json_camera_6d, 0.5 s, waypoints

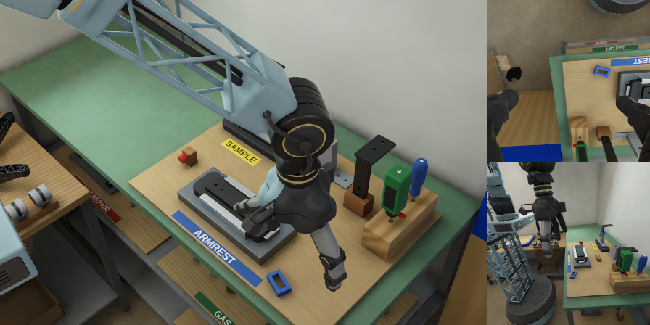R 92 139 895, 9 70 71, -60 -53 60, 127, tips 0 -77 176, 30 125 157, 0 73 178, -30 125 157. Camera 1872, -6 -71 -70
{"arm": {"position": [0.092, 0.139, 0.895], "rotation": [-0.798, 0.476, -0.369, -0.596, -0.533, 0.601], "gripper": 0.127, "thumb": [0.000, -0.077, 0.176], "index": [0.030, 0.125, 0.157], "middle": [0.000, 0.073, 0.178], "ring": [-0.030, 0.125, 0.157]}}

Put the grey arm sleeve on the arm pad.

{"arm": {"position": [0.121, 0.073, 1.020], "rotation": [-0.770, 0.534, -0.350, -0.625, -0.519, 0.583], "gripper": 0.095, "thumb": [0.000, -0.064, 0.176], "index": [0.030, 0.125, 0.157], "middle": [0.000, 0.051, 0.178], "ring": [-0.030, 0.125, 0.157]}}
